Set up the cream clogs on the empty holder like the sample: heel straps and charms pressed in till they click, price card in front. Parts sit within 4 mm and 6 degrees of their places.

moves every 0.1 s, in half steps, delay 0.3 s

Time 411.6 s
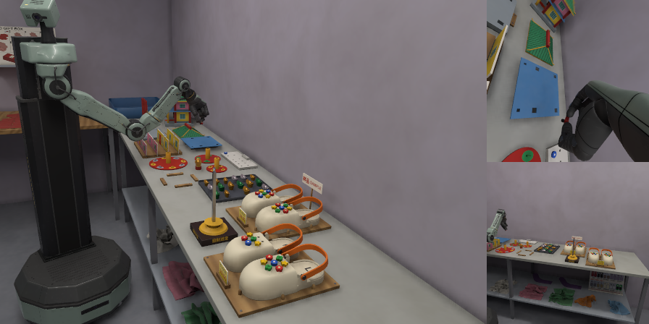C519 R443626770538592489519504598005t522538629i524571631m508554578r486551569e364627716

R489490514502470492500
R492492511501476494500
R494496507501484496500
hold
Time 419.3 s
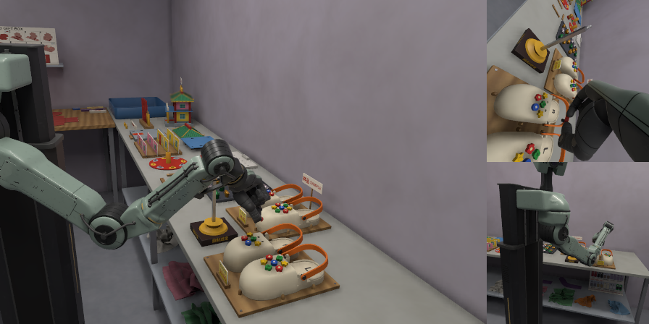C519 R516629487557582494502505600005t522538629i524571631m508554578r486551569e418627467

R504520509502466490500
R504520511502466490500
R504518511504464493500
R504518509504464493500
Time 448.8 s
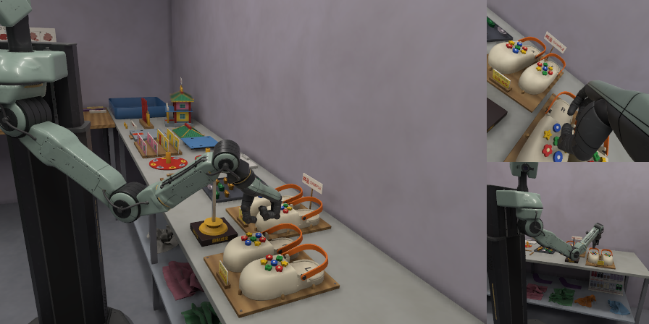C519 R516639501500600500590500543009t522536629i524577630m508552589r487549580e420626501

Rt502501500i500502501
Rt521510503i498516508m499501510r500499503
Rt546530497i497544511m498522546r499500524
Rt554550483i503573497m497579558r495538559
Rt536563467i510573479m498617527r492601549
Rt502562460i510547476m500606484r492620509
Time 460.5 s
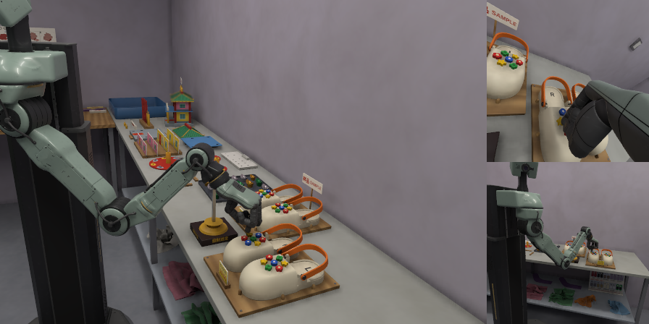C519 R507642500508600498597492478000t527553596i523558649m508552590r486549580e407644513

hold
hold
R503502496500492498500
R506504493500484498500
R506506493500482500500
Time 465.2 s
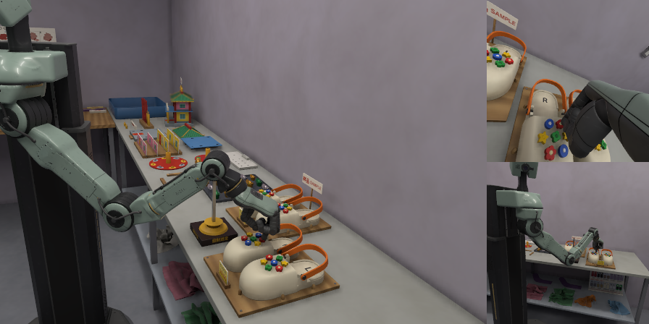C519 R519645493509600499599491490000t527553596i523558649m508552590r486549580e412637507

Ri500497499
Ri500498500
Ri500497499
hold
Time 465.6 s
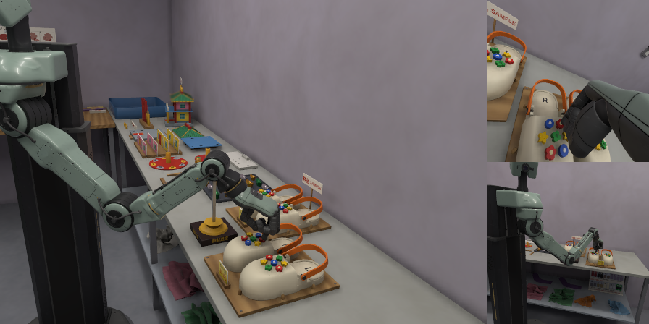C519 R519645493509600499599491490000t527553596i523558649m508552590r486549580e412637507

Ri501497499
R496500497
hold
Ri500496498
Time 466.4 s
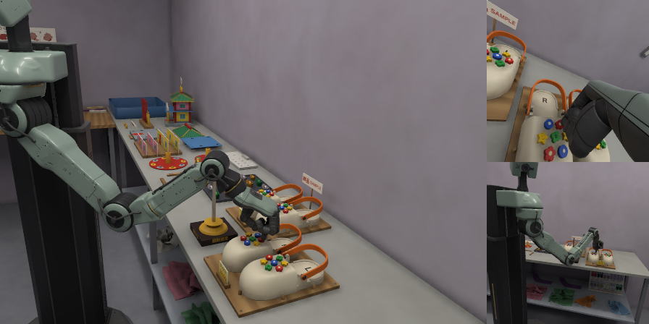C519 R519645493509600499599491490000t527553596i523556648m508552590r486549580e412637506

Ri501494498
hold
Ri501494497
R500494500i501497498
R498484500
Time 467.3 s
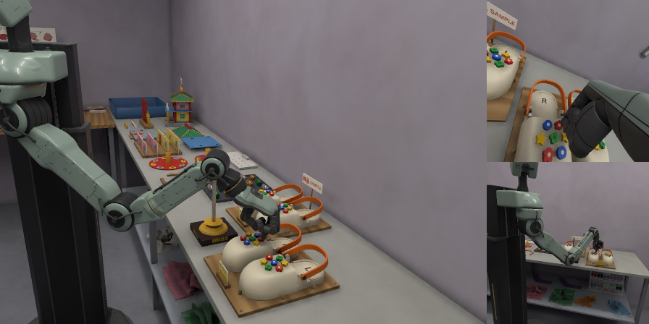C519 R519644492509600499599491490000t527553596i524554647m508552590r486549580e413636506

R502512500
R500508500i500502501
hold
R498502500
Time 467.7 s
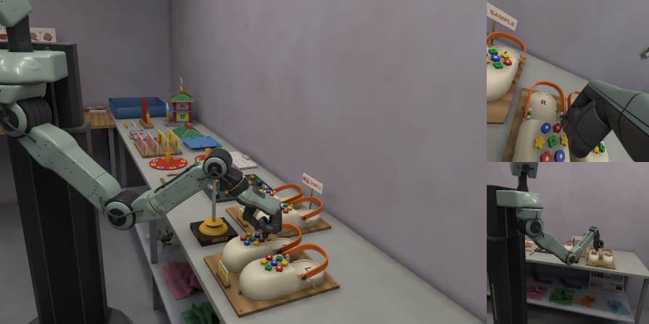C519 R520645492509600499599491491000t527553596i523556648m508552590r486549580e413636506

hold
hold
R498500500
hold
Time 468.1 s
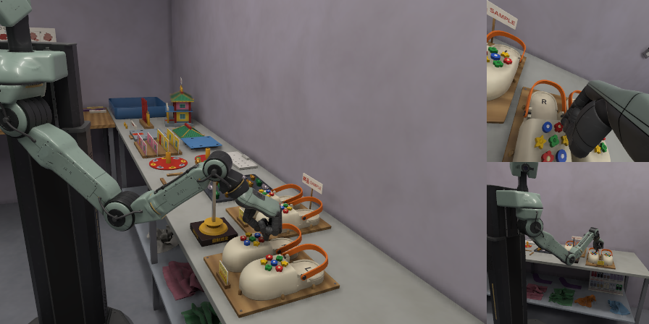C519 R520646492509600499599491491000t527553596i523558649m508552590r486549580e413636506

R498500498
Ri499499500
hold
hold
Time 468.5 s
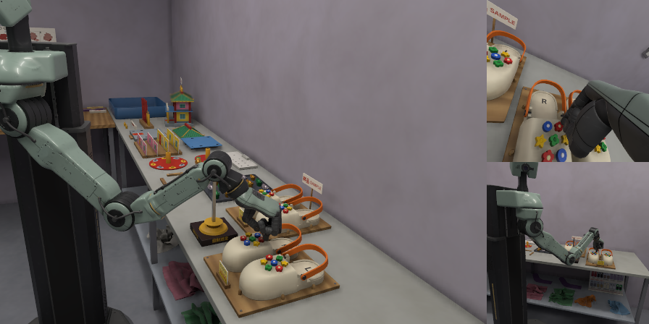C519 R520646492509600499599491491000t527553596i523558649m508552590r486549580e413636506

hold
hold
R500490500i499501500
R498480502
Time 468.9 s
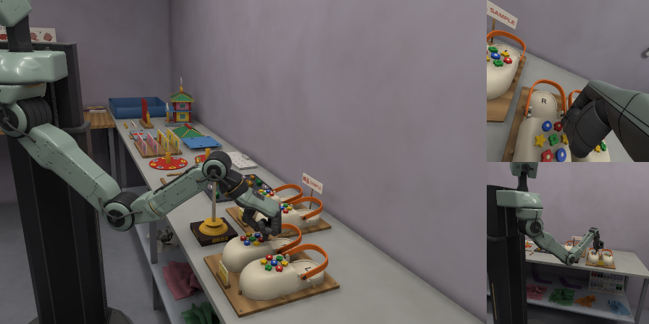C519 R520646492509600499599491491000t527553596i523557649m508552590r486549580e413636506

R484480507i500501500
R471490510
R478510506i500502501
R493528503
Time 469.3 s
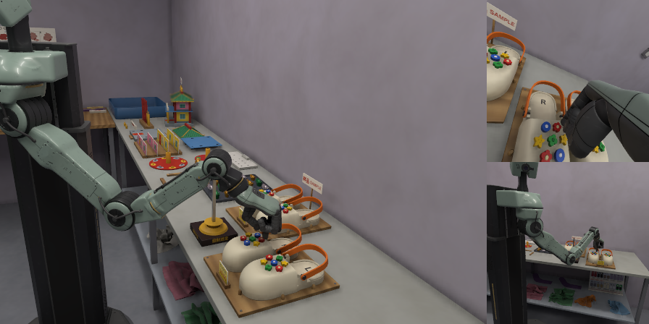C519 R520643492509600499599491491000t527552597i523557649m508552590r486549580e413636506

R500536500
R500536500i500501500
R498546500i499502501
R500544500501500504500
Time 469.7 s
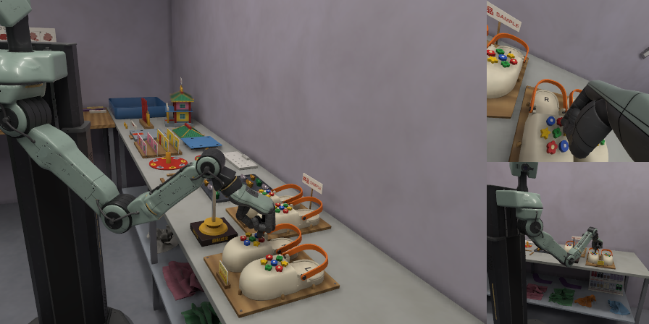C519 R516645493510600499599490491000t527552597i524556649m508552590r486549580e410639507

R500514500i499503501
R497482504
R489476522
R481484541
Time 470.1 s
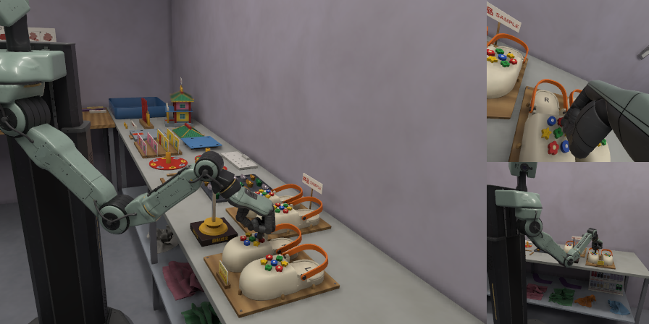C519 R516645494512599500599488491000t527553597i523556649m508552590r486549580e410639507

R483508533i500499500
R496526511
R502536498
R500536498
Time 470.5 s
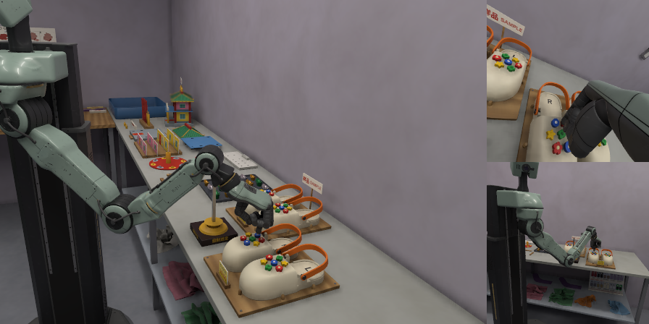C519 R513643499509600499599491491000t527553596i523559649m508552590r486549580e410641510

R496546499
hold
R500514498i499503501
R496482497
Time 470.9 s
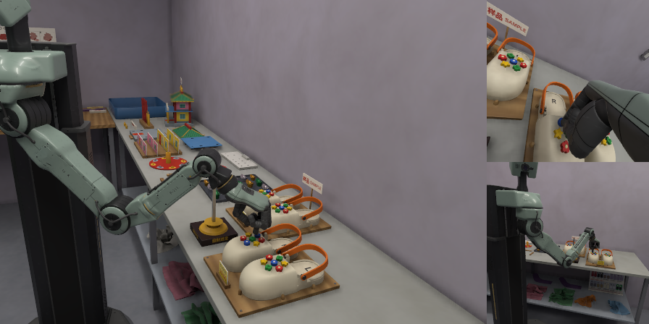C519 R513645500512599500599489491000t527552597i523556648m508552590r486549580e408642510

R475476501
R453482502
R461508502i500499500
R489526502
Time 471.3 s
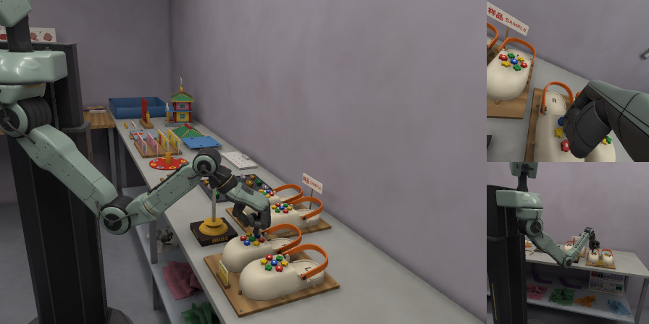C519 R513643500509600500599491491000t527553596i523559649m508552590r486549580e409642510

R502536500
R502536500i500499500
R498544500i499503501
R498544500
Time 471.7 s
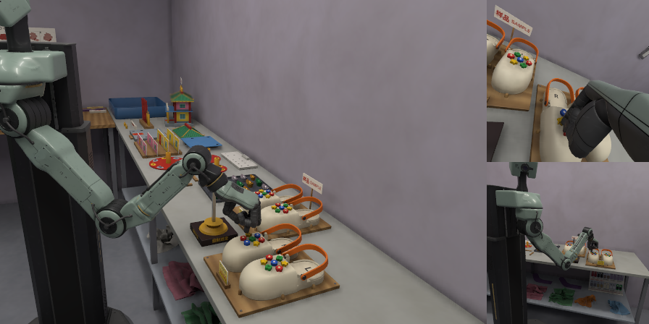C519 R506645500510599499599490491000t527553596i523556648m508552590r486549580e404645510

R500514500i499504501
R499480496
R486474479i499504501
R471482463i500503501
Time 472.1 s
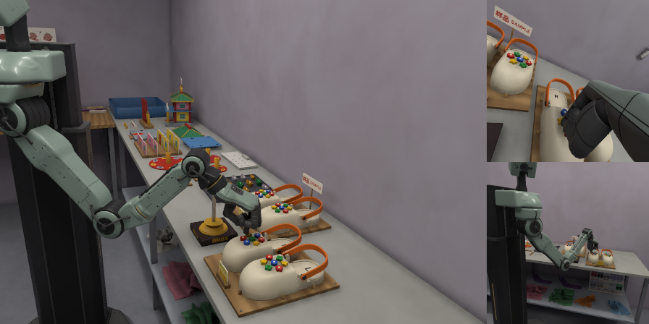C519 R506645500512599500599489491000t527552597i523556648m508552590r486549580e404646510

R476508470i500502501
R494526491
R502538500i499500500
R502536500
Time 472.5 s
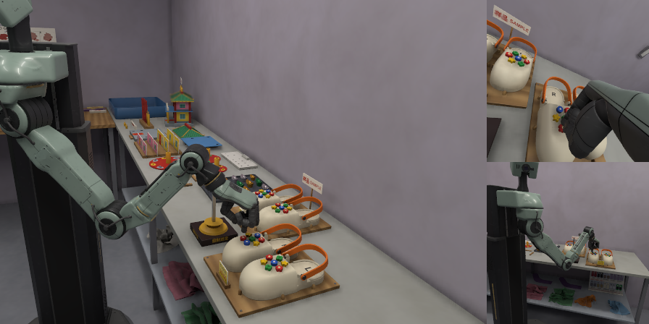C519 R502642495510600499599490491000t527552597i523557649m508552590r486549580e404646507

R498546500i500502501
hold
R498514500i499503501
R501482496
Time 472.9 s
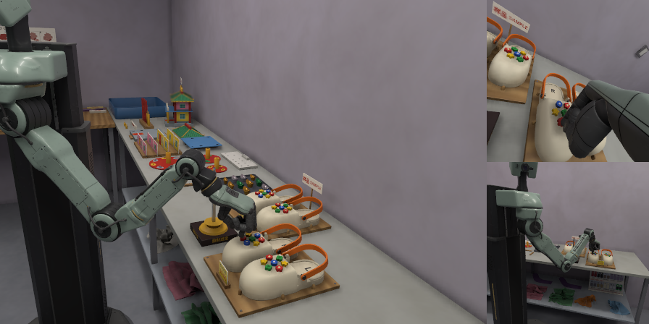C519 R503645495512599500599488491000t527553596i523556648m508552590r486549580e402647508

R513476476i499502501
R519484459i500501500
R511508470i500499500
R504526491
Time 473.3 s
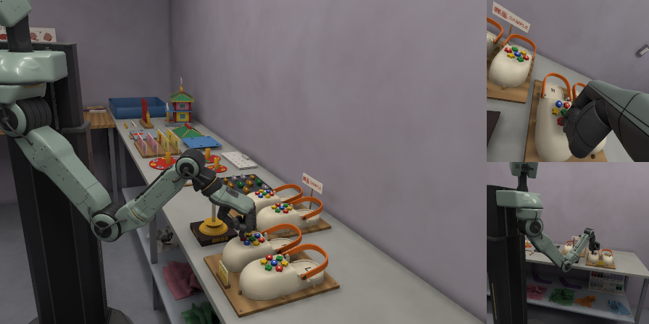C519 R503643494509600500599491491000t527553596i523558649m508552590r486549580e405645506

R502536500
R500536502
R497544504i500501500
R497546504
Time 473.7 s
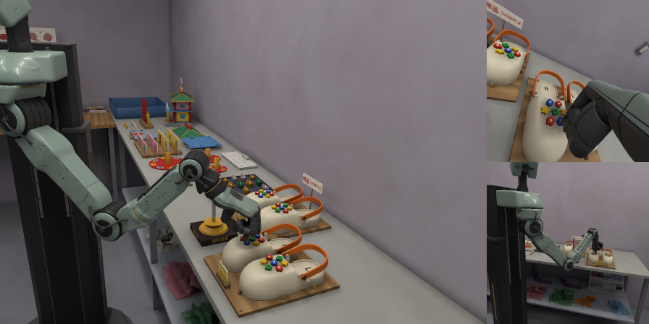C519 R505645488510600500599490491000t527553596i523556649m508552590r486549580e404644504

R497514504
R502482502
R527476499
R546484497i500498500
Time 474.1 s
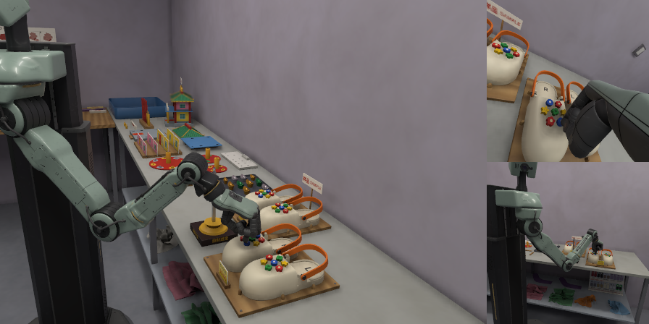C519 R505645488512599500599488491000t527553596i523557648m508552590r486549580e404645504

R531508498
R510526500i500499500
R502534500i500501501
R498536500
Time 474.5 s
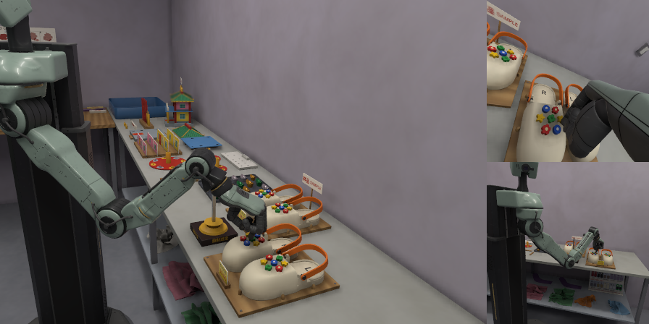C519 R511643488509600500599491491000t527553596i523557649m508552590r486549580e409640504

R498546500i499504501
Ri499504501
R500514500i499504501
R500480500
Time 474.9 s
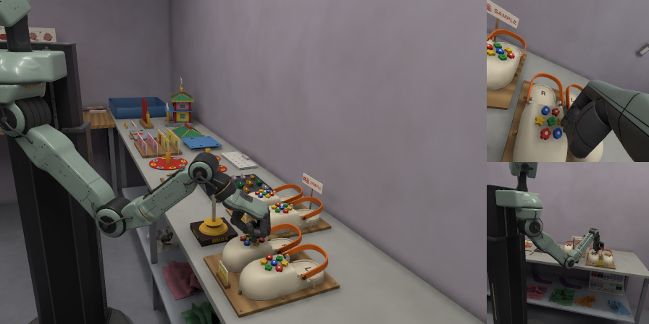C519 R512645488511599499599489491000t527552597i524555648m508552590r486549580e407641504

R502474500i499505502
R498480500i499503501
Ri500502501
Ri500500501
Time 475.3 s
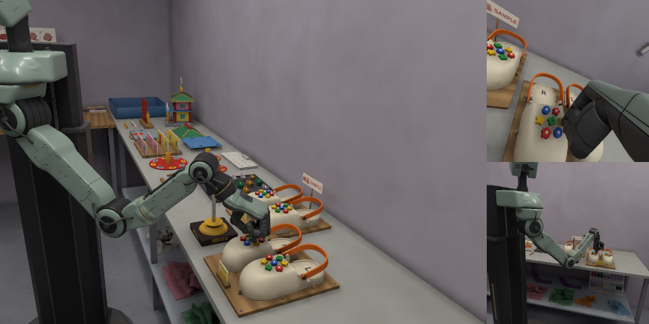C519 R513643488509600500599491491000t527552597i523556648m508552590r486549580e410639504

hold
hold
R500502518
R502508531
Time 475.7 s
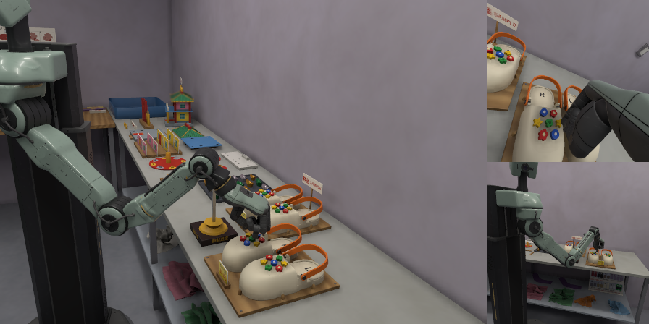C519 R512642488509600500599491491000t527553596i523558649m508552590r486549580e410639504

R503514523
R502514509
R500512500
R498508498
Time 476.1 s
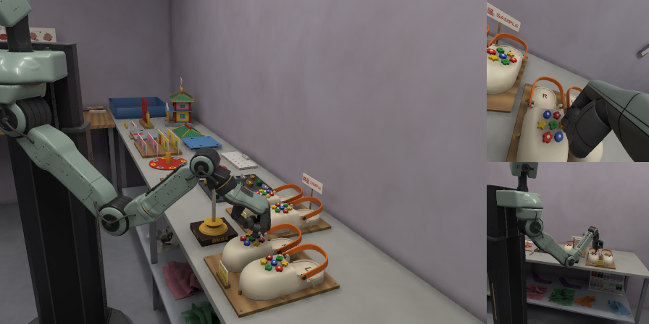C519 R512643492509600499599491491000t527553596i523557649m508552590r486549580e409640506

hold
hold
R500502502
R502500502
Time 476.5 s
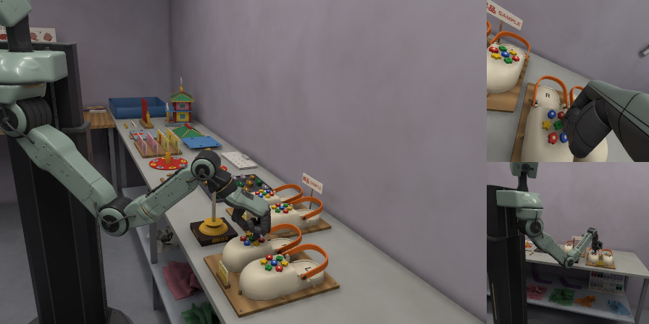C519 R512645492509600500599491491000t527553596i523557649m508552590r486549580e409641506

R503500505
hold
R502502502
R502500502
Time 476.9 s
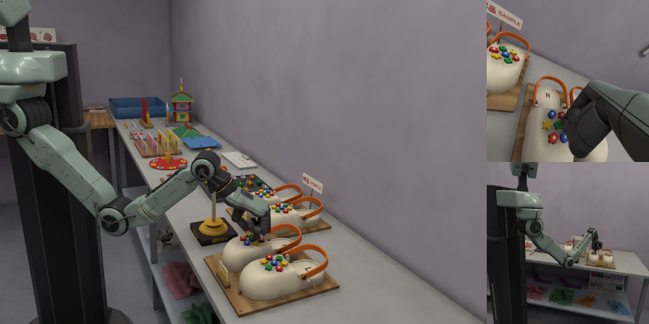C519 R513645493509600500599491491000t527553596i523557649m508552590r486549580e409641506

hold
R500502502
hold
hold
